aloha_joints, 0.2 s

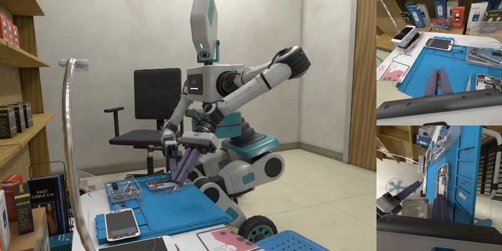R joints 34 -4 -76 82 -141 25 -97, 356 325 18, 18 92 -35, -7 -34 -94, 0. L joints 32 107 -65 136 21 -52 -84, 394 497 77, 62 35 -70, 45 -89 -5, 9. Torso joints 20. Camera 631 1286 373, -32 -93 -16, -94 33 -3
[0.564, 1.863, -1.128, 2.379, 0.366, -0.914, -1.470, 0.07, 0.599, -0.066, -1.325, 1.435, -2.461, 0.432, -1.691, 0.00, 0.020]

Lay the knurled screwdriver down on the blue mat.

[0.568, 1.812, -1.249, 2.306, 0.043, -0.942, -1.245, 0.00, 0.600, -0.067, -1.326, 1.431, -2.460, 0.436, -1.690, 0.00, 0.020]
